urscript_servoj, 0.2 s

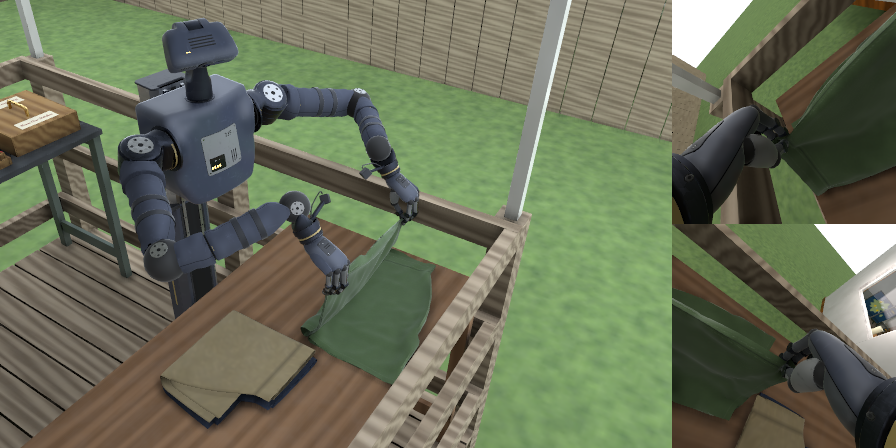R joints 73 31 -67 99 48 -85 54, 596 -94 221, -4 -1 -100, 99 12 -4, 0, tips 12 53 118, 23 55 125, 4 60 127, -12 51 122, -27 52 109. L joints 52 69 -59 117 49 -70 55, 516 321 155, -4 0 -100, -99 -11 4, 0, tips 14 -53 119, 22 -61 126, 3 -56 125, -12 -51 122, -28 -53 109. Torso joints 703. Base. Camera 1308 -970 1224, -51 63 -59, 77 64 2
servoj([1.2671, 0.5434, -1.1757, 1.7355, 0.8447, -1.4902, 0.9428]) # right
rq_move(255) # right
set_thumb([0.012, 0.053, 0.118]) # right
set_index([0.023, 0.055, 0.125]) # right
set_middle([0.004, 0.060, 0.127]) # right
set_ring([-0.012, 0.051, 0.122]) # right
set_little([-0.027, 0.052, 0.109]) # right
servoj([0.9136, 1.2079, -1.0281, 2.0444, 0.8510, -1.2263, 0.9638]) # left
rq_move(255) # left
set_thumb([0.014, -0.053, 0.119]) # left
set_index([0.022, -0.061, 0.126]) # left
set_middle([0.003, -0.056, 0.125]) # left
set_ring([-0.012, -0.051, 0.122]) # left
set_little([-0.028, -0.053, 0.109]) # left
set_torso([0.703])
set_base([0.000, 0.000, 0.0000])

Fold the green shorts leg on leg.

servoj([1.2688, 0.5033, -1.1881, 1.6175, 0.8485, -1.4320, 0.8912]) # right
set_thumb([0.020, 0.077, 0.102]) # right
set_index([0.019, 0.033, 0.115]) # right
set_middle([0.005, 0.043, 0.119]) # right
set_ring([-0.012, 0.050, 0.122]) # right
servoj([0.9222, 1.1605, -1.0339, 1.9674, 0.8576, -1.2234, 0.9280]) # left
set_thumb([0.021, -0.078, 0.102]) # left
set_index([0.020, -0.033, 0.114]) # left
set_middle([0.004, -0.044, 0.118]) # left
set_ring([-0.012, -0.052, 0.122]) # left
set_little([-0.028, -0.054, 0.109]) # left
